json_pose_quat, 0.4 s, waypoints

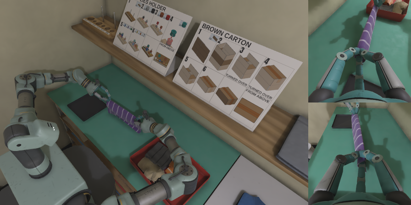R 545 115 129, 3 90 -43, 88 -23 -41, 0, tips 0 -5 147, 6 2 147, -2 9 147. L 523 372 129, 36 -78 -52, -70 -59 40, 0, tips 0 5 148, 6 -3 148, -8 -6 148. Base. Camera 47 -437 1043, 53 46 -71, 70 -71 6
{"right": {"position": [0.545, 0.115, 0.129], "rotation": [0.450, -0.731, -0.427, -0.285], "gripper": 0.000, "thumb": [0.000, -0.005, 0.147], "index": [0.006, 0.002, 0.147], "middle": [-0.002, 0.009, 0.147]}, "left": {"position": [0.523, 0.372, 0.129], "rotation": [0.358, 0.825, -0.278, 0.338], "gripper": 0.000, "thumb": [0.000, 0.005, 0.148], "index": [0.006, -0.003, 0.148], "middle": [-0.008, -0.006, 0.148]}, "base": [0.000, 0.000, 0.000]}

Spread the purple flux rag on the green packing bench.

{"right": {"position": [0.505, 0.111, 0.096], "rotation": [0.393, -0.708, -0.508, -0.295], "gripper": 0.041, "thumb": [0.000, 0.023, 0.127], "index": [-0.026, -0.015, 0.118], "middle": [0.026, -0.015, 0.117]}, "left": {"position": [0.482, 0.369, 0.096], "rotation": [0.308, 0.821, -0.337, 0.343], "gripper": 0.043, "thumb": [0.000, -0.024, 0.127], "index": [-0.028, 0.016, 0.116], "middle": [0.028, 0.016, 0.116]}}
